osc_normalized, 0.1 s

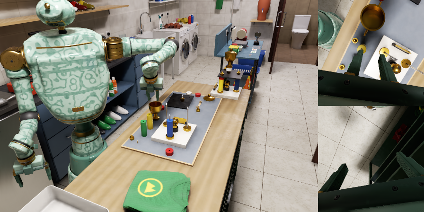R 374 -235 806, 0 0 -100, 0 100 0, 110. L 256 386 1062, -27 14 -95, 46 89 0, 35. Base. Camera 1295 78 1581, -84 27 -46, 32 95 -3

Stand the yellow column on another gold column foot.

[0.000, 0.000, 0.000, 0.000, 0.000, 0.000, -1.00, -0.015, -0.033, -0.086, -0.001, 0.001, 0.059, 0.15, 0.000, 0.000, 0.000]
